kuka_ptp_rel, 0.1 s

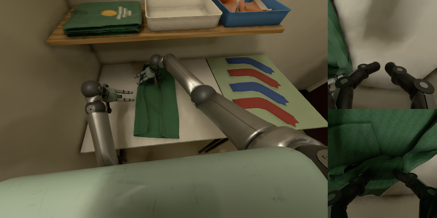R joints 57 -4 -33 40 -43 -53 -33, 770 26 804, 42 22 -88, -30 95 10, 36, tips 0 -28 145, 23 99 132, 0 26 146, -23 103 129. L joints 8 -6 7 118 -6 -98 -92, 566 238 851, 46 -4 -89, 1 100 -4, 7, tips 0 13 145, 23 -101 130, 0 -11 146, -23 -99 132. Torso joints 702. Base. Head -6 59. Camera 123 -7 1413, 51 -6 -86, -11 -99 0

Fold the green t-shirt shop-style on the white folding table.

R: PTP_REL {A1 -0.02, A2 -0.01, A3 -0.24, A4 -0.49, A5 0.44, A6 0.49, A7 -0.35}
R: GRIP(36.1)
L: GRIP(6.9)
